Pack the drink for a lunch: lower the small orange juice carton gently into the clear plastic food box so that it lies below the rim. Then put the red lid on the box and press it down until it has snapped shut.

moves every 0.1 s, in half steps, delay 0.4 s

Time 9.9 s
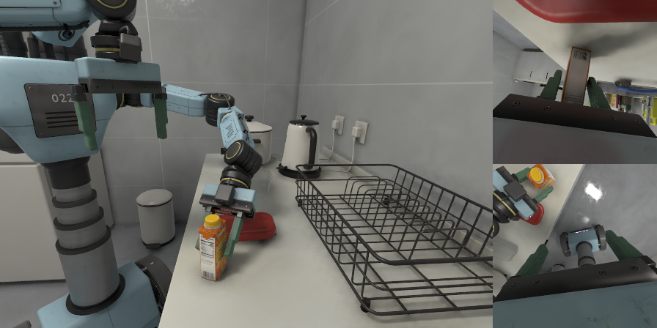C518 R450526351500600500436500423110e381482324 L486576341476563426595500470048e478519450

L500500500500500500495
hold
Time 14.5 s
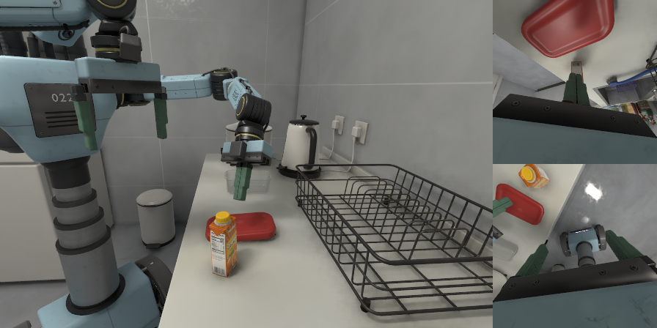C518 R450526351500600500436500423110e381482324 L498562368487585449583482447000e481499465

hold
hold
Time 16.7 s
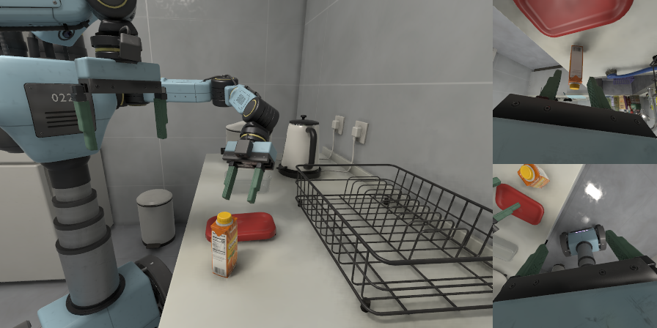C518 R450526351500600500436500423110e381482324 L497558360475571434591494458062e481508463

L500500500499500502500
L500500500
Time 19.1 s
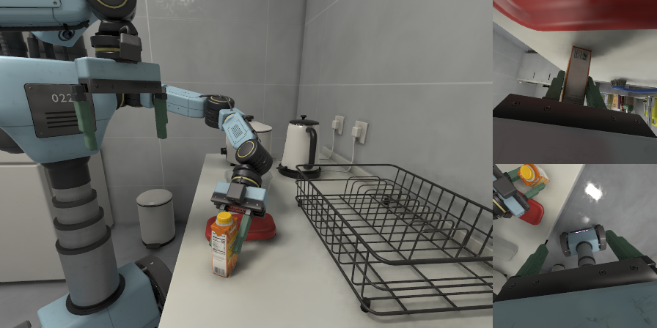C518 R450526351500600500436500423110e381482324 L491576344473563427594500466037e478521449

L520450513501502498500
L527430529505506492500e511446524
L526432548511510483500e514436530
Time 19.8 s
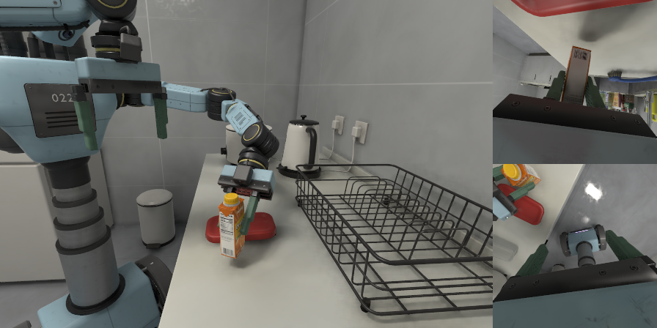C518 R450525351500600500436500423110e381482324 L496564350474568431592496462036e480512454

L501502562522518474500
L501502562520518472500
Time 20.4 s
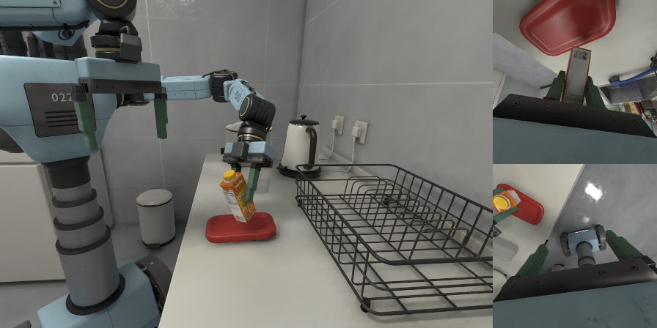C518 R450526351499600500436500423110e381482324 L498562370486587452579481442036e481499465

L504500564520518472500e495476530
L504498564520518472500e494476532
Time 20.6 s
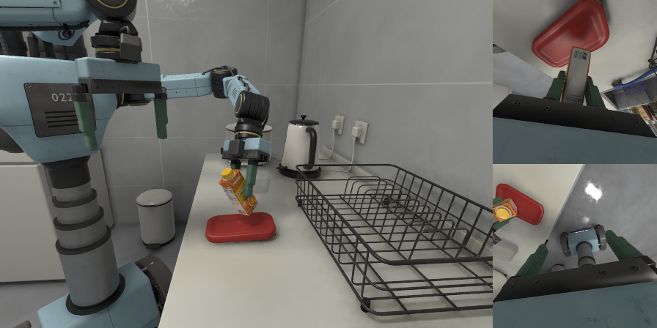C518 R450526351499600500436500423110e381482324 L498562377491591460573478435036e481495468

L504498564522518474500e493478529
L503498562521518475500e493480526
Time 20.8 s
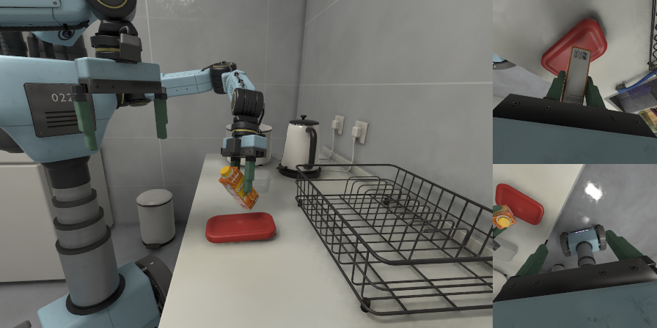C518 R450526351499600500436500423110e381482324 L498563384498594467567477429036e480492471

L503498562519518474500
L503498562520518472500e495498530
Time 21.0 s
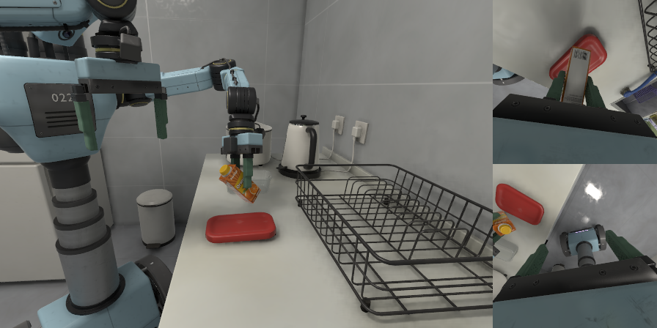C518 R450526351499600500436500423110e381482324 L499563391506596474559475423036e480490475

L504498560522516474500e497510534
L504496560521516475500
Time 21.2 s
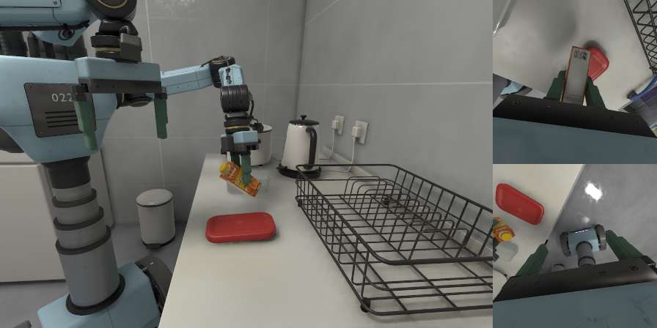C518 R450526351499600500436500423110e381482324 L499563397514597481551476417036e479488478

L505496563519518474500e494514539
L503494562520518472500e493516541
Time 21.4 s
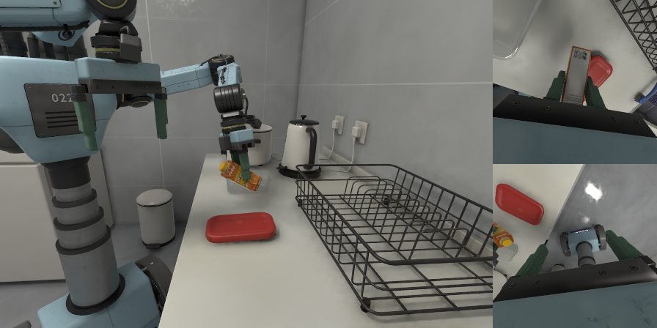C518 R450526351499600500436500423110e381482324 L499562404523596487543478412036e478487482

L504496560520518472500e492518538
L504496560522518474500e492524542
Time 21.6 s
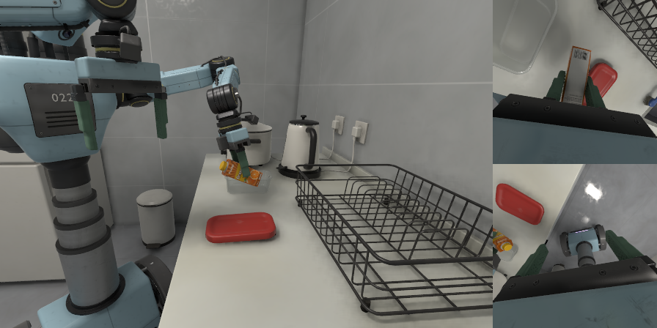C518 R450526351499600500436500423110e381482324 L500562411531595493535481408036e478488486

L504496560521516475500e490524541
L503496554518514476500e490524538
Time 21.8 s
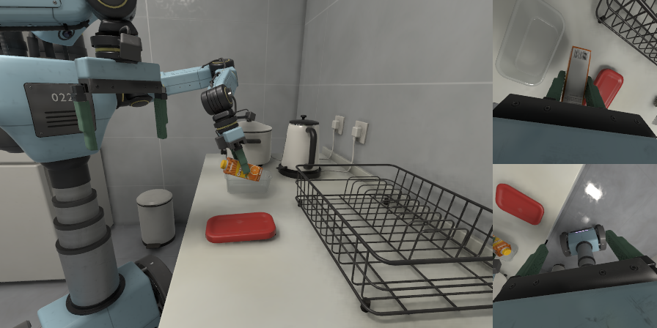C518 R450526351500600500436500423110e381482324 L500562417541591497527485405036e477490490

L503494540515512481500e491520532
L500496526510508488500e493514522
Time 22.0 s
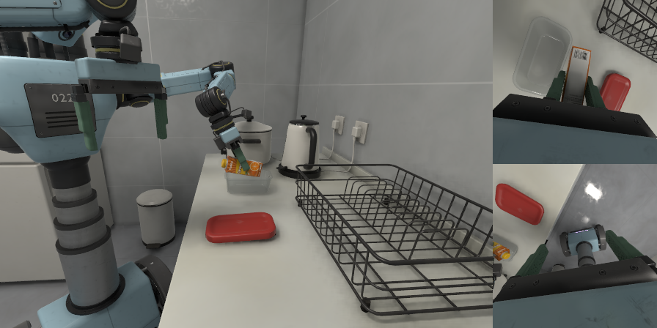C518 R450526351499600500436500423110e381482324 L500561422547588500521488403036e477491493

L500498514504504493500
L500498507502502497500
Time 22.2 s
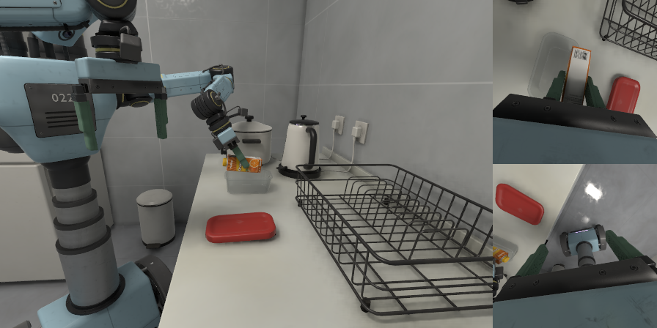C518 R450526351499600500436500423110e381482324 L501561430557582503513495401036e475495499

L501498503
hold
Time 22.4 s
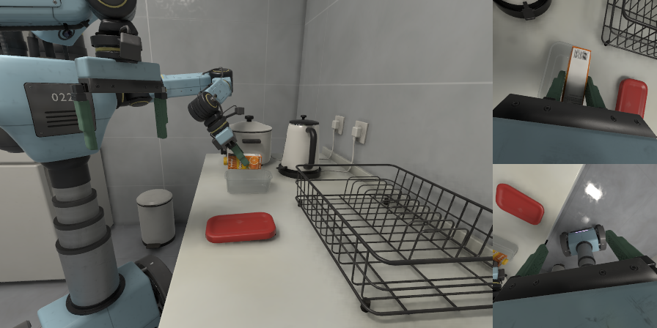C518 R450525351500600500436500423110e381482324 L501560432561579504510498400036e474496501

hold
hold
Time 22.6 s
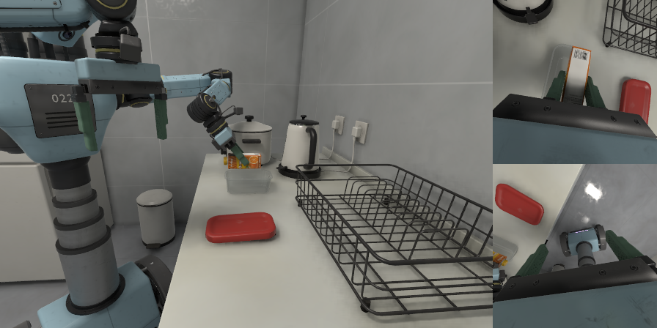C518 R450526351499600500436500423110e381482324 L501560434563578505508499400036e474497503

L513512513
L525528523501500498500
L525542523e495526516
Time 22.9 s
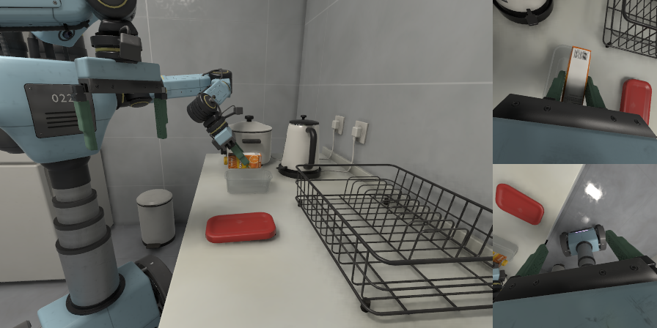C518 R450526351500600500436500423110e381482324 L501560434563578505508500400036e474497503

L517552514e499530509
L508556505e503526495
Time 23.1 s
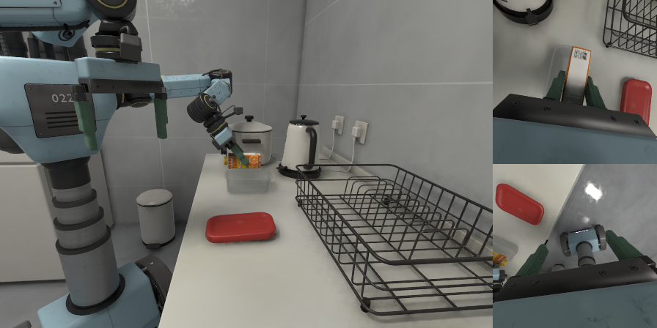C518 R450526351500600500436500423110e381482325 L502561435563578505508500400036e473498504

L503556502e506516490
L500548500
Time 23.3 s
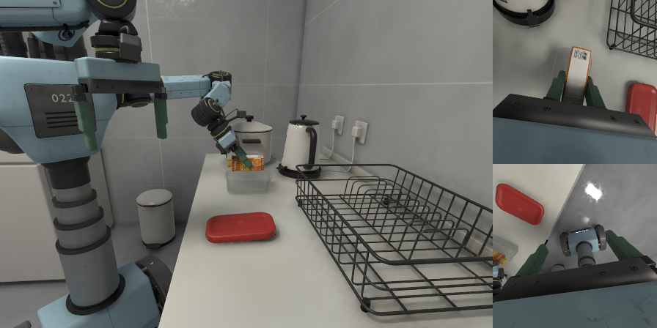C518 R450525351499600500436500423110e381482324 L505566438563577505508500400036e473501506

L498540499
L498528499
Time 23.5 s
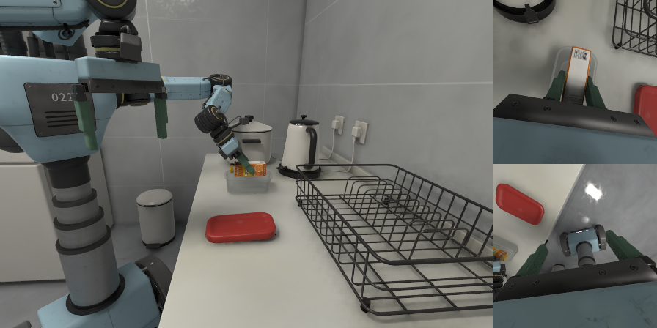C518 R450526351499600500436500423110e381482324 L506572438563577505508500400036e473504505

L500514500
L500508500
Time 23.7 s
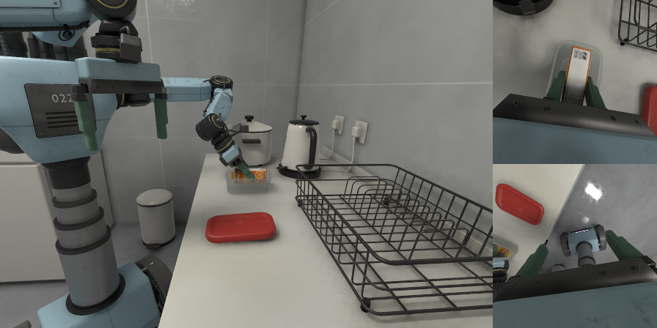C518 R450525351500600500436500423110e381482324 L506578439563577505508500400036e474505504

L498506499500502500510
L498504499500502500504
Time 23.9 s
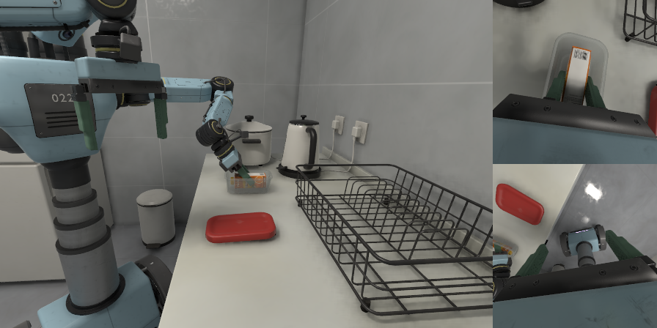C518 R450526351500600500436500423110e381482324 L506580438563577505508500400036e474505503

hold
L499500502
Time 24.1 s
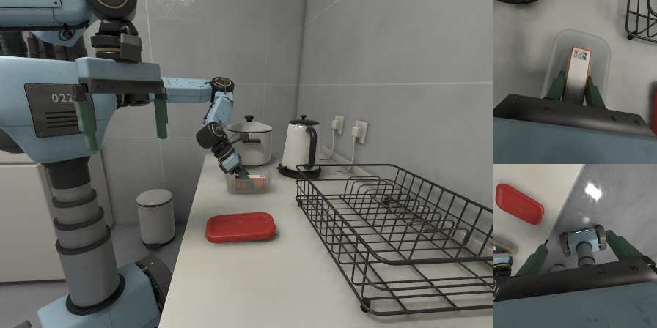C518 R450526351500600500436500423110e381482324 L506582439563577505508500400036e474506502

L500500500
hold
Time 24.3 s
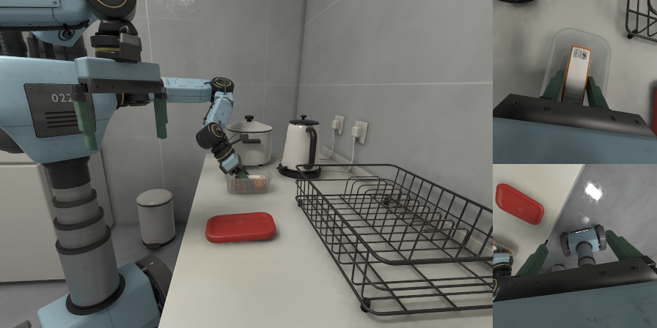C518 R450526351500600500436500423110e381482324 L506582438563577505507500400041e474506502

L500500500
hold
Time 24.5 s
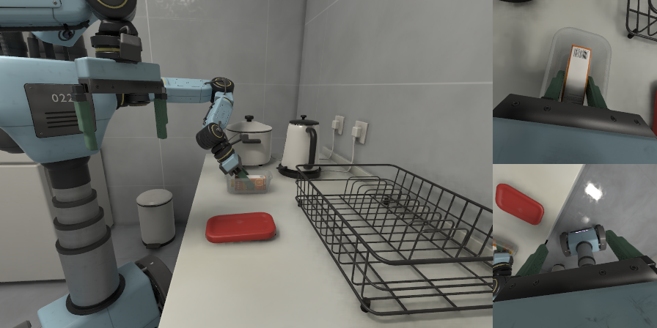C518 R450526351500600500436500423110e381482324 L506582439563577505507500400040e474506502

hold
hold
L500474500
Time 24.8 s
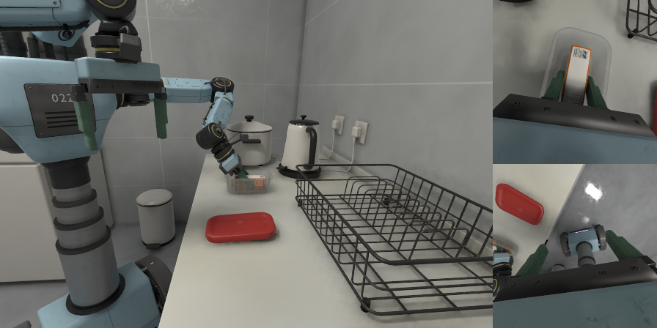C518 R450526351499600500436500423110e381482324 L506582438563577505507500400040e474506502

L500446500
L499420497500498504500
L497412486500498512500
